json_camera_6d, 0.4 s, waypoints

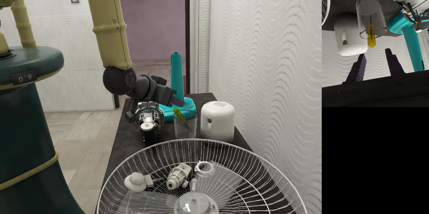R 39 -18 695, 60 21 77, -73 -24 64, 42. Camera 1181, -6 -91 -41
{"arm": {"position": [0.039, -0.018, 0.695], "rotation": [-0.318, 0.948, -0.013, -0.735, -0.238, 0.635], "gripper": 0.042}}

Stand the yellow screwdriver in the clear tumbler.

{"arm": {"position": [0.025, -0.030, 0.674], "rotation": [-0.318, 0.948, -0.012, -0.737, -0.239, 0.632], "gripper": 0.042}}
